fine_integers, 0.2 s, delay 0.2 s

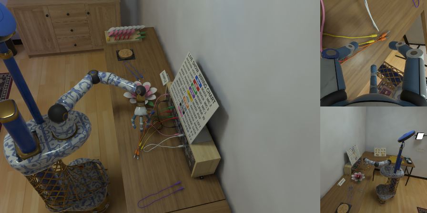R 509 -194 126, -25 -50 -83, -96 1 28, 80, tips 0 -48 146, 42 24 147, -41 24 147. Base. Camera 49 -1073 1430, 38 56 -74, 86 -51 5
50905,-19376,12644,18679,-17569,2306,7995,0,-4789,14635,4181,2403,14668,-4142,2386,14692,0,0,0

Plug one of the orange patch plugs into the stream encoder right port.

46931,-23486,9285,16065,-19840,1262,8045,0,-4794,14632,4236,2475,14696,-4235,2439,14666,4,-3,-1
